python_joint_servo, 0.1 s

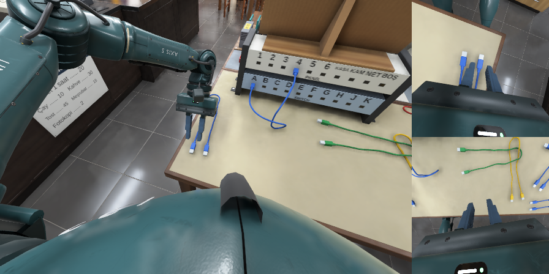R joints 145 81 -122 115 -78 100 -145, 377 -387 261, 17 0 -99, -4 -100 -1, 29. L joints 99 12 -126 70 -46 86 38, 431 93 42, -53 5 -84, 10 100 0, 25. Torso joints 345. Base. Head 8 52. Camera 104 10 465, 61 9 -79, 14 -99 0
right.servo_j([2.538, 1.407, -2.121, 2.002, -1.358, 1.737, -2.524])
right.gripper.move(0.029)
left.servo_j([1.722, 0.202, -2.208, 1.220, -0.796, 1.501, 0.660])
left.gripper.move(0.025)
torso.move(0.345)
base.move(0.000, 0.000, 0.000)
head.move(0.140, 0.908)

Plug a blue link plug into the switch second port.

right.servo_j([2.535, 1.411, -2.124, 2.007, -1.363, 1.732, -2.524])
left.servo_j([1.637, 0.189, -2.179, 1.155, -0.826, 1.542, 0.650])
torso.move(0.348)
